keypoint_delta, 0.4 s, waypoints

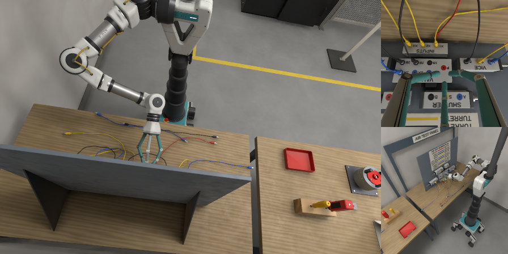R -69 978 276, -6 47 -88, 85 -44 -30, 25, tips 0 -19 199, 16 9 199, -16 9 199. Base. Camera 1964, 12 89 44, 99 -13 0

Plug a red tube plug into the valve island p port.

R553489545579531519594533551i500500500m500500500 B500500500
